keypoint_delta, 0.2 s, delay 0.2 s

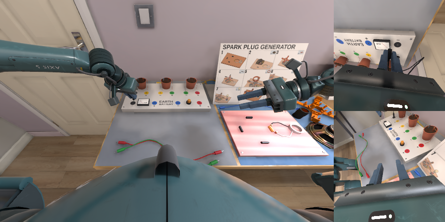R 278 285 297, -80 56 22, 26 -1 97, 36. L -158 338 389, 12 91 39, -97 3 23, 11. Base. Head 0 49. Camera 442, 0 75 66, 100 0 0

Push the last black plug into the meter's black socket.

R500500500 L468546492527458559506459564 B500500500
